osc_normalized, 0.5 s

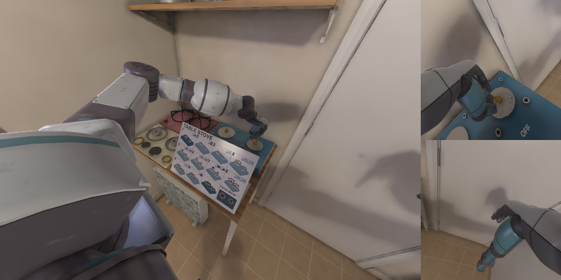R 672 -287 247, 0 0 -100, 100 0 0, 119, tips 21 -14 152, 30 130 154, 6 130 155. L 742 312 141, 0 0 -100, -98 19 0, 3, tips 25 -40 132, 27 -74 134, 9 -54 90. Base. Head 45 42. Camera 98 59 687, 53 53 -67, 71 -71 0

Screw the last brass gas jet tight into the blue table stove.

[0.000, 0.000, 0.000, 0.000, 0.000, 0.000, -1.00, 0.000, 0.000, 0.000, 0.000, 0.000, 0.000, 0.000, 0.000, 0.000, 0.001, 0.004, -0.010, 0.001, 0.016, 0.096, 0.86, 0.000, 0.000, 0.000, 0.000, 0.000, 0.000, 0.000, 0.000, 0.000, 0.000, 0.000, 0.000, 0.000, 0.000]
